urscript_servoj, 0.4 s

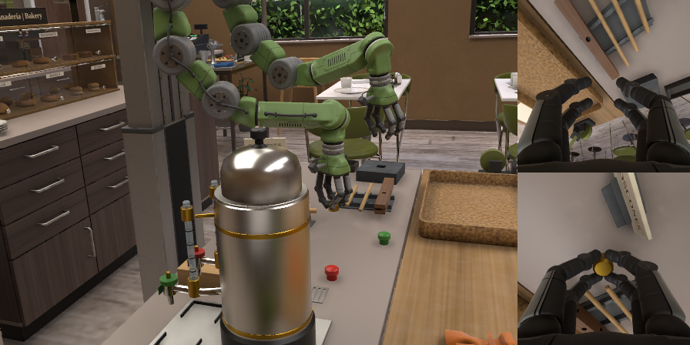R joints -18 -2 32 56 147 104 14, 473 -72 791, 0 0 -100, -88 48 0, 4, tips 19 -11 145, 18 9 146, -18 8 145, -18 -9 146. L joints -14 22 18 71 119 136 105, 590 116 959, 10 14 -98, -82 57 0, 34, tips 19 25 147, 18 -25 146, -18 -25 147, -18 25 147. Torso joints 810. Base. Camera 799 -1468 1331, -35 89 -29, 93 35 -5
servoj([-0.3108, -0.0414, 0.5658, 0.9769, 2.5741, 1.8110, 0.2478]) # right
rq_move(248) # right
set_thumb([0.019, -0.011, 0.145]) # right
set_index([0.018, 0.009, 0.146]) # right
set_middle([-0.018, 0.008, 0.145]) # right
set_ring([-0.018, -0.009, 0.146]) # right
servoj([-0.2389, 0.3850, 0.3103, 1.2378, 2.0795, 2.3732, 1.8240]) # left
rq_move(187) # left
set_thumb([0.019, 0.025, 0.147]) # left
set_index([0.018, -0.025, 0.146]) # left
set_middle([-0.018, -0.025, 0.147]) # left
set_ring([-0.018, 0.025, 0.147]) # left
set_torso([0.810])
set_base([0.000, 0.000, 0.0000])

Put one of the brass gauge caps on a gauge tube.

servoj([-0.2380, -0.1139, 0.7705, 1.0240, 2.4458, 2.0662, -0.1777]) # right
rq_move(255) # right
set_thumb([0.019, -0.003, 0.142]) # right
set_index([0.018, -0.005, 0.139]) # right
set_middle([-0.018, -0.004, 0.139]) # right
set_ring([-0.018, 0.005, 0.139]) # right
servoj([-0.2389, 0.3858, 0.3095, 1.2371, 2.0803, 2.3721, 1.8248]) # left
set_base([0.000, 0.000, 0.0001])
